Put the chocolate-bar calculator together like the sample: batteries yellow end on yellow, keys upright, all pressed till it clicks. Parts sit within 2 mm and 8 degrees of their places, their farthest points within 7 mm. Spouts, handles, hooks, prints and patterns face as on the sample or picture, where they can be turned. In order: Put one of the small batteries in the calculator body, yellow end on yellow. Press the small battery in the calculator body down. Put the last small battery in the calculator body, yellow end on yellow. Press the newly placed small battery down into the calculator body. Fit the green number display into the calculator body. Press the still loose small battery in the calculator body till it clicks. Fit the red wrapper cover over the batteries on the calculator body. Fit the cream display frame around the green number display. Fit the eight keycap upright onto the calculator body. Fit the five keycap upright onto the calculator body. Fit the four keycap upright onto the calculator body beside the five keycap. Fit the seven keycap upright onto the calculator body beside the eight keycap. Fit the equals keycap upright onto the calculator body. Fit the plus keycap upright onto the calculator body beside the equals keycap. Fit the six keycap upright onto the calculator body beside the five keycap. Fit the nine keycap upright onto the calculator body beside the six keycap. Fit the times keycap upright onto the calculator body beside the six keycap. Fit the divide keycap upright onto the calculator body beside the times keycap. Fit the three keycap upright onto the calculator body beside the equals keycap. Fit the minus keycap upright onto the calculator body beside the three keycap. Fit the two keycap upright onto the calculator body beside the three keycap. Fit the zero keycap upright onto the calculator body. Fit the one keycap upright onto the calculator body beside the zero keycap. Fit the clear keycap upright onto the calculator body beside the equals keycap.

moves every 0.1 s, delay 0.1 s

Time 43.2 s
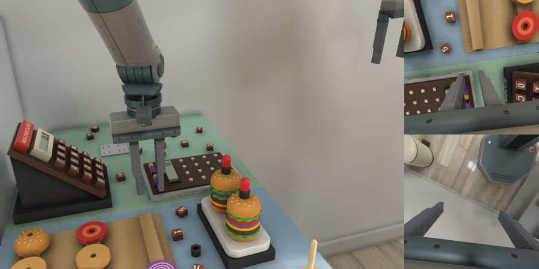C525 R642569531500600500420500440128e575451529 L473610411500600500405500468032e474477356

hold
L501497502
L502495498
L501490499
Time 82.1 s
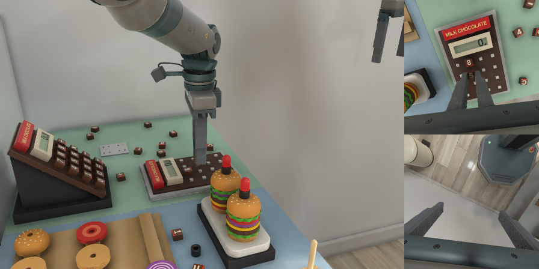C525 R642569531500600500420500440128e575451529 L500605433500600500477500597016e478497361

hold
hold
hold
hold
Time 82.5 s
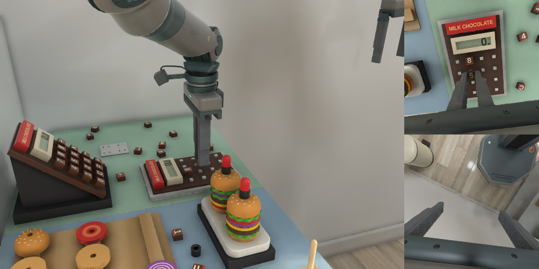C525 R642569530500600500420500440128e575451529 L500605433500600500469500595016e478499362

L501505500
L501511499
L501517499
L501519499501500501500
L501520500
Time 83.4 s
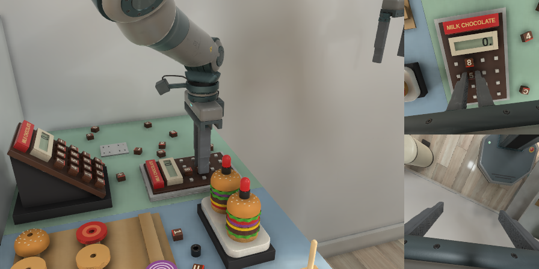C525 R643569530500600500420500440128e575451528 L500610433499600500469499595016e480502362

hold
hold
hold
hold
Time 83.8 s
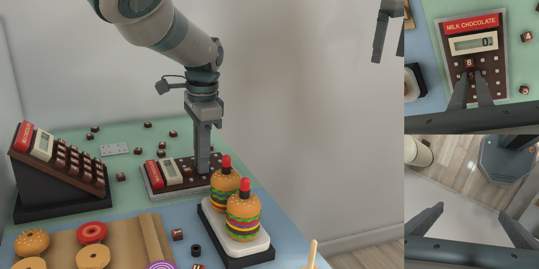C525 R642569531500600500420500440128e575451528 L500610433499600500469499595016e480502362

hold
L502500500500500499512
hold
hold
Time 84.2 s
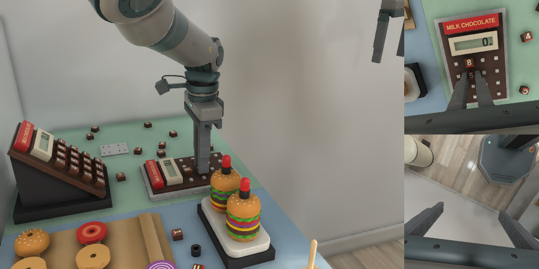C525 R642569531500600500420500440128e575451529 L500610433499600500469499595025e480502362

hold
L501497499
L501489499
L499480501500502500500
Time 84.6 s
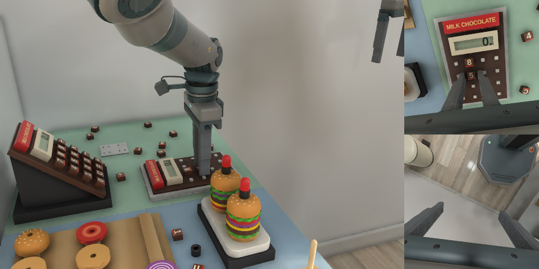C525 R642569530500600500420500440128e575451529 L500611433500600500469500595028e480502362

L492476510500513500500
L482478520500526500500e490489514
L472485531500539500500e488493524
L465492537500547500500e488496531
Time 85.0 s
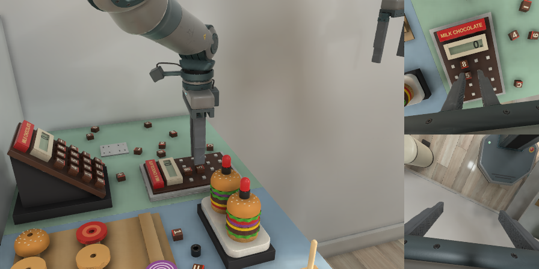C525 R642569530500600500420500440128e575451529 L497604436500600500484500599028e478498362

L461497542500551500500
L459500543500553501500
L459506543500554501500
L461511541500553501500
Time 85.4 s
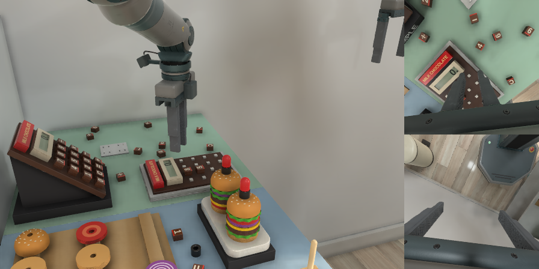C525 R642569531500600500420500440128e575451529 L484604449500600500537500593028e474498372

L469518533500547501500
L479522523500538501500
L489523512500525501500
L495521505
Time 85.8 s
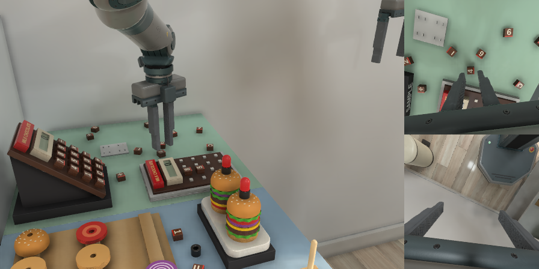C525 R642569531500600500420500440128e575451529 L474609459500600500577500564028e473501383

L499514502
hold
hold
hold
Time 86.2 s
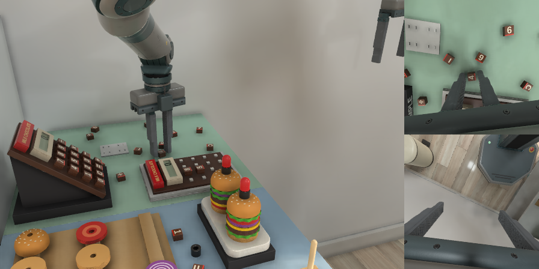C525 R642569530500600500420500440128e575451529 L473614460499600500581501558028e474503386

hold
L501499500500500500471
hold
hold
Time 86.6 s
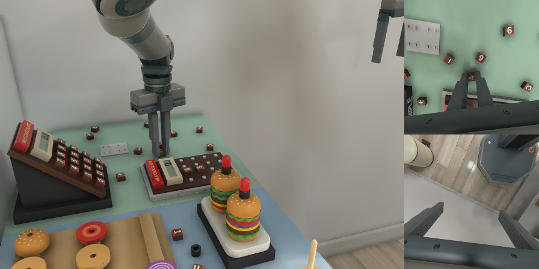C525 R642569530500600500420500440128e575451529 L473614460499600500582501558016e474504386

hold
L502497499
L502490499501500500500
L503481498
L508471491501503499500
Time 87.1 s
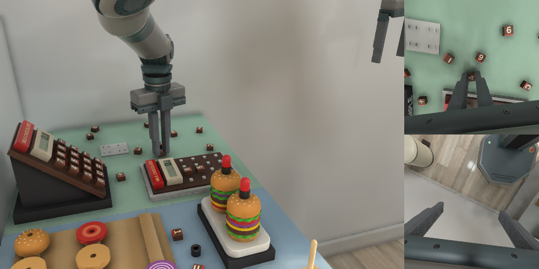C525 R642569531500600500420500440128e575451529 L473613460499600500581500558016e474503386

L515465482500506499500
L527469468500509499500e495476471
L536476457500511500500e497476466
L543486448499512500500
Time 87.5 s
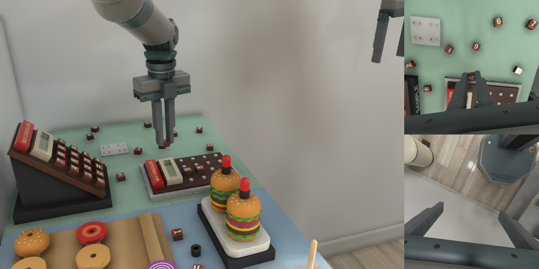C525 R642569531500600500420500440128e575451529 L478604454500600501585500553016e472497380

L545493445499512500500
L546499444499513499500
L545503445500512499500
L539508453500511499500
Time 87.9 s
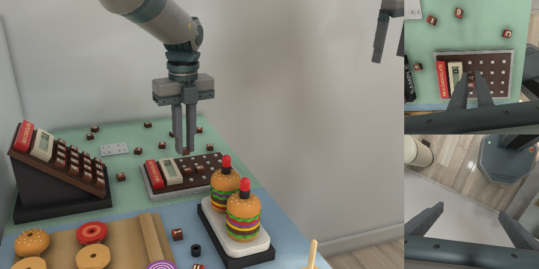C525 R642569530500600500420500440128e575451529 L492602437500600500591500541016e473492368

L531511463500509499500
L520510478
hold
L505502496
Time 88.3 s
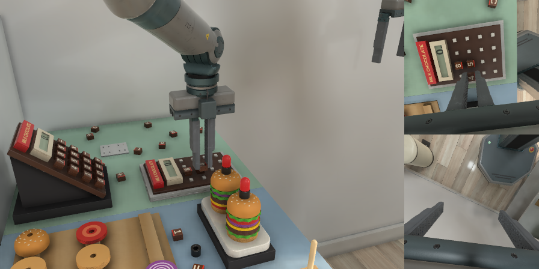C525 R642569530500600500420500440128e575451529 L501605426501600500595499532016e476490360

hold
hold
hold
L501505500500500501500
L500511500500500502500
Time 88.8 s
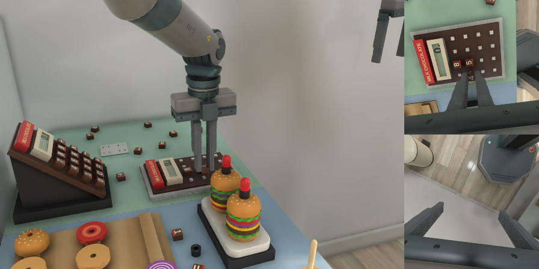C525 R642569531500600500420500440128e575451529 L502605426501600500595499532016e476491360

L501517500
L501519500
L501519500
L501517499
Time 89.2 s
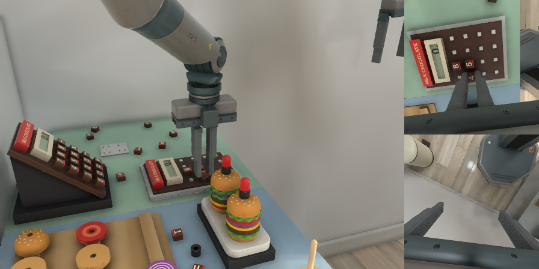C525 R642569530500600500420500440128e575451529 L502610426499600500595500532016e476494361

L501509499
L501501499
L501500499
hold
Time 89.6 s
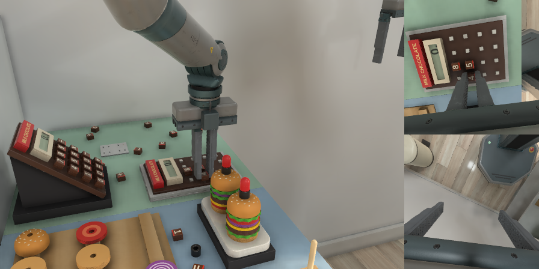C525 R643569530500600500420500440128e575451528 L502610426499600500595501532016e477494362

L502499499
hold
hold
hold
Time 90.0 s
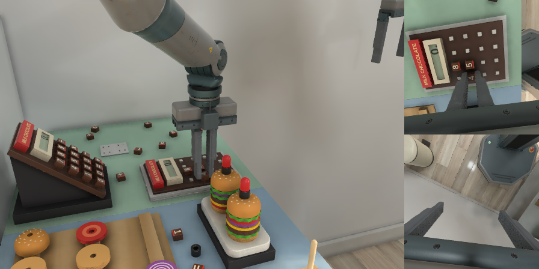C525 R642569531500600500420500440128e575451529 L502610426499600500595501532016e477494361

L501499500500500500512
hold
hold
L501499500
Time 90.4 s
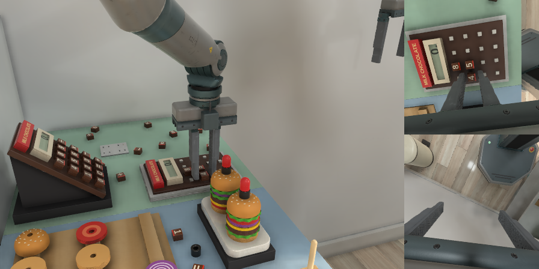C525 R642569530500600500420500440128e575451529 L502610426499600500595501532028e477494361

L501497500
L501490500
L501480502e496489499
L501473515500502500500e493490509
L501472531500505500500e492498520
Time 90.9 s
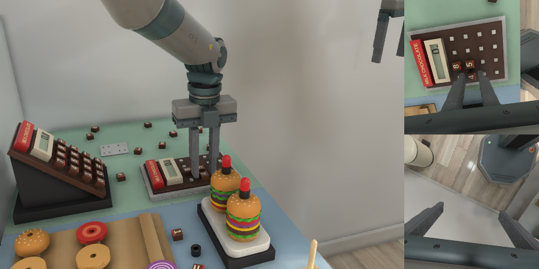C525 R642569530500600500420500440128e575451529 L502608426499600500595501532028e476493361

L500477551500508500500
L499483564499509500500
L499490572499510500500
L499494575500510500500
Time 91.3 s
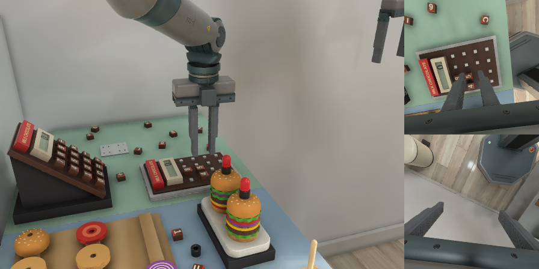C525 R642569530500600500420500440128e575451529 L501601439499600500597501525028e474494369

L499497577500510500500
L499499577500510500500e502519568
L499502576500510500500e505517570
L499505576500510500500e508515570
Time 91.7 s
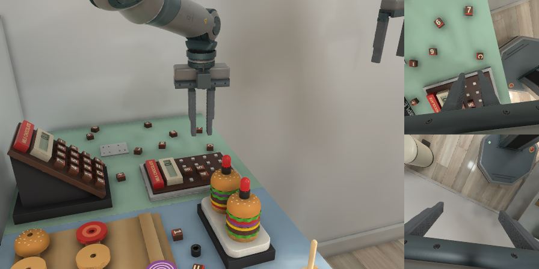C525 R642569531500600500420500440128e575451529 L499600463500600500599500515028e473502388

L499511575501510501500
L499516571501510501500
L499523557501509501500
L500527540500507501500
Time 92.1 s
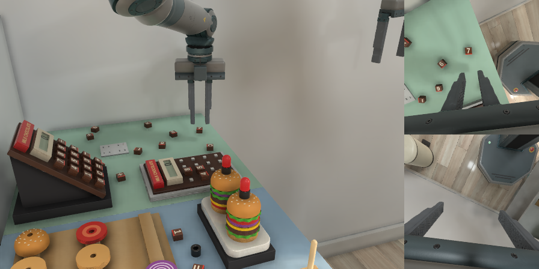C525 R642569531500600500420500440128e575451528 L498603486500600500600500504028e475507410

L500527523501505501500
L501523510
L501515503501501500500
hold
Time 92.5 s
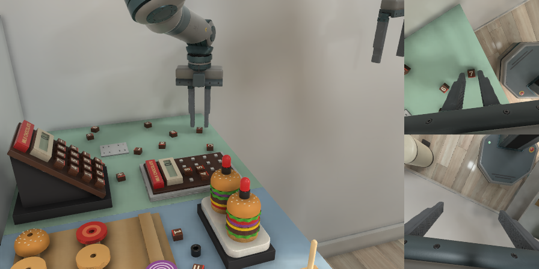C525 R642569531500600500420500440128e575451528 L497612497499600499600501497028e480511420

hold
hold
hold
L501499500500500501471
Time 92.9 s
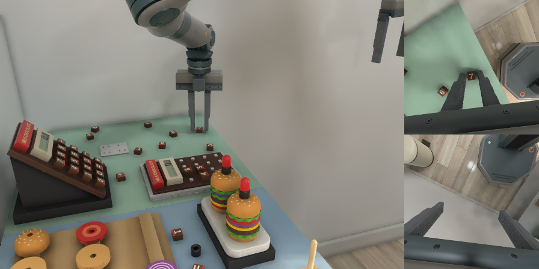C525 R642569530500600500420500440128e575451528 L497614497500600500600500497028e481512420

hold
hold
L501499499500500500500
L501497499
L501490499
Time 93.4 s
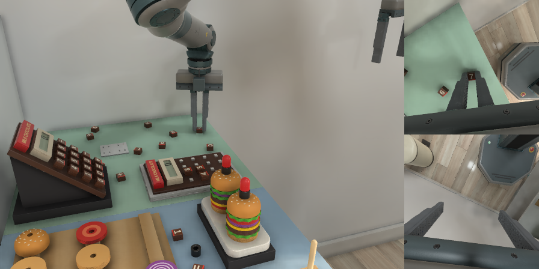C525 R642569530500600500420500440128e575451528 L497614497499600500600501497016e481512421

L501481498500498500500
L501472486500487500500
L500468471500473500500
L498470451500460500500
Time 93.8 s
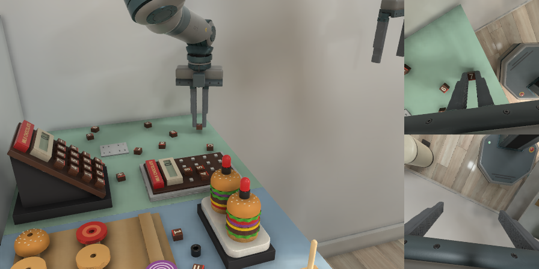C525 R642569531500600500420500440128e575451528 L497609496499600500600501500016e479511419

L497476437500451500500
L496483428500447500500e489489432
L497488424500445499500
L497491422500445500500
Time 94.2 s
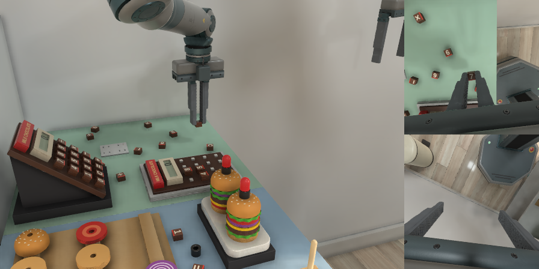C525 R642569530500600500420500440128e575451528 L497601479499600500589501546016e475508401

L497494422500444500500
L497496422500444500500
L496498422500444500500
L496501422500444500500
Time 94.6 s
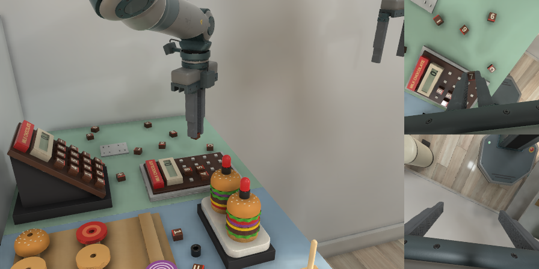C525 R642569530500600500420500440128e575451529 L496600455499600500547500588016e475503377

L496505424500446500500e506468443
L498511436500452500500e506474457
L498515451500461500500
L500513470499475500500
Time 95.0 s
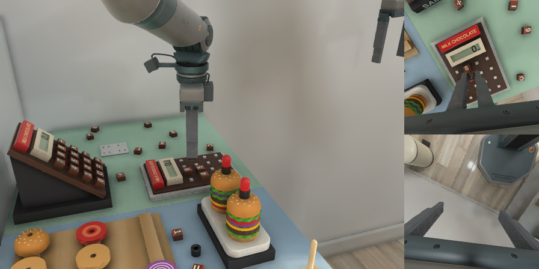C525 R642569530500600500420500440128e575451529 L495601431499600500490500600016e478493358

L500508485500486500500
hold
L501500498500498500500
hold
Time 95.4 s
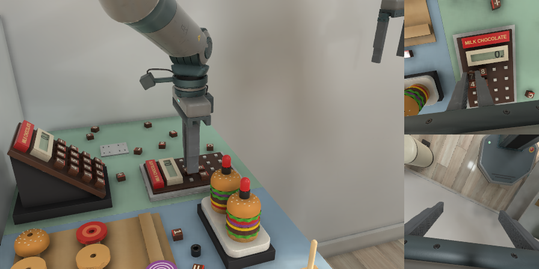C525 R642569531500600500420500440128e575451529 L495605424499600500469500595016e479491354

hold
L501505499
L501512500
L502517500
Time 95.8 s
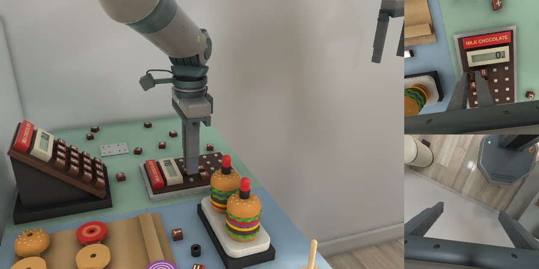C525 R642569530500600500420500440128e575451529 L494605423500600500468500595016e479491354

L502519500
L501519500
L501517500500501500500
L501508499
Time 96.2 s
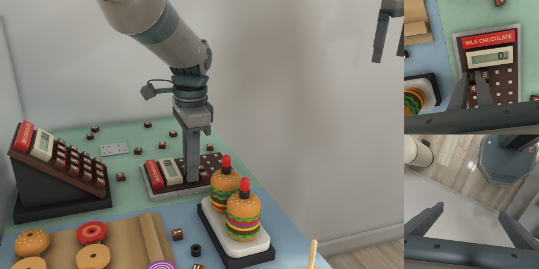C525 R642569530500600500420500440128e575451529 L495610423500600500468500595016e480495355

L501501498
L502499498
hold
hold
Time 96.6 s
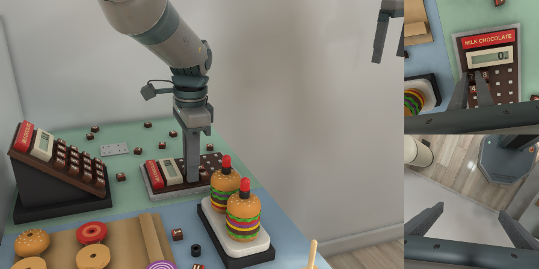C525 R642569531500600500420500440128e575451528 L495610423500600500469500595016e480495355

hold
hold
L502499499
hold
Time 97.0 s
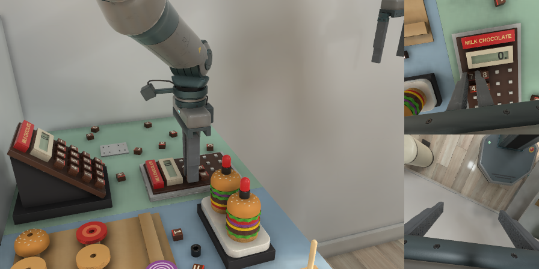C525 R642569531500600500420500440128e575451529 L495610423499600500469500595016e480495355

L502499499500500500510
L502499499500500500504
hold
hold
L501497500
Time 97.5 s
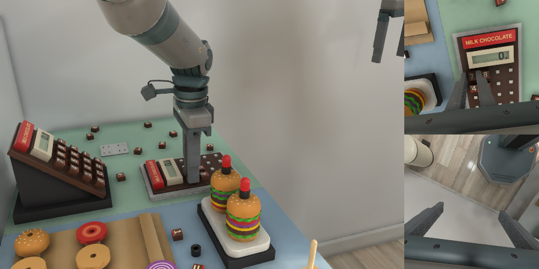C525 R642569530500600500420500440128e575451529 L495610423499600500469500595020e480495355

L501489500
L500479498
L497472488500503498500
L493470474501507497500
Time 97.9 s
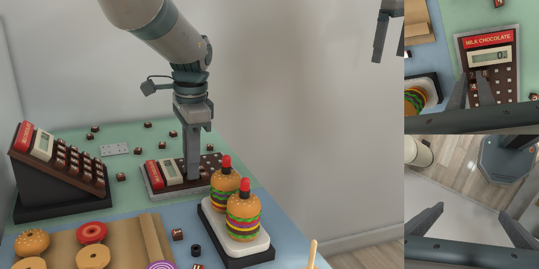C525 R642569531500600500420500440128e575451529 L495607423500600500469500595020e480493354

L488476458501511496500
L484484445501513495500
L484492436501514494500
L487496432501515494500
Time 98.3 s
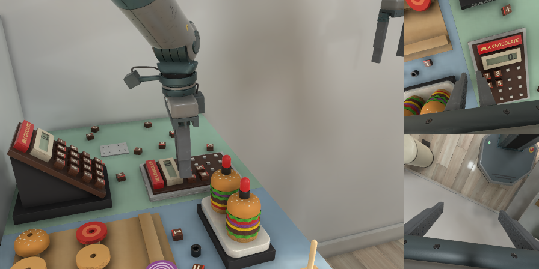C525 R642569530500600500420500440128e575451529 L491600410504600500480500598020e479479347

L493498430501515494500
L501498429500515495500
L510499429500515495500
L519499430500515495500
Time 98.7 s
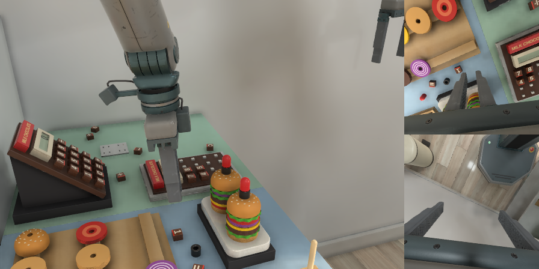C525 R642569530500600500420500440128e575451529 L489600388511599500496500600020e481464340

L525502432500515494500
L528506435499514494500
L525513446499512495500
L519518460499510496500
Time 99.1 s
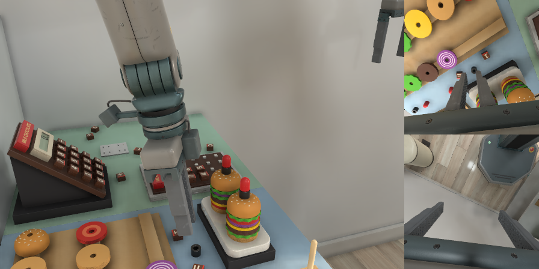C525 R642569530500600500420500440128e575451529 L497601367517599498512500599020e482456337

L511515477499507498500
L507509489
hold
hold
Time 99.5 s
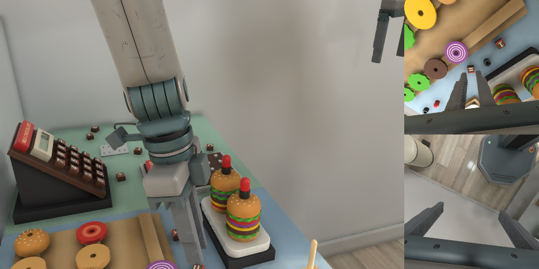C525 R642569530500600500420500440128e575451529 L500605359519598496519500598020e482458337

hold
L502504499500500500508
L502509499
L502514499500499499500
